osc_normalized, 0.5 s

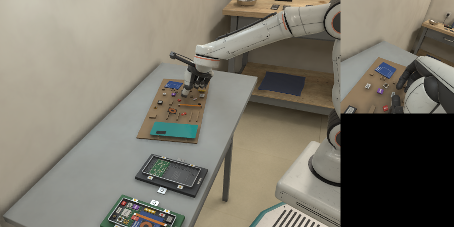R 669 80 28, 32 17 -93, 49 -87 0, 6, tips 24 47 155, 25 87 157, 9 61 106, -14 57 94, -30 55 84. Base. Camera -74 927 706, 58 -58 -57, -74 -67 -5

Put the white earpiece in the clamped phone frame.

[0.057, 0.031, -0.060, 0.000, 0.000, 0.000, 0.91, 0.000, 0.000, 0.000, 0.000, 0.000, 0.000, 0.000, 0.000, 0.000, 0.000, 0.000, 0.000, 0.000, 0.000, 0.000, 0.000, 0.000, 0.000]
